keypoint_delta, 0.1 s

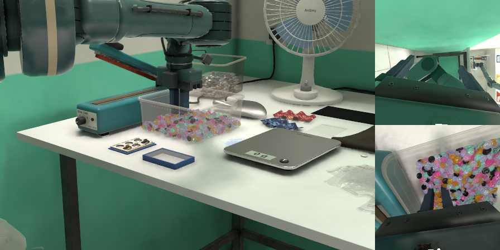R -21 352 1308, 0 100 1, 76 1 -65, 18. L -748 613 655, 27 18 94, 41 -91 6, 110. Base. Camera 1125, 0 28 96, 100 0 0

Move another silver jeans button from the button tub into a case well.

R497506500503500497496500502 L500500500 B500500500
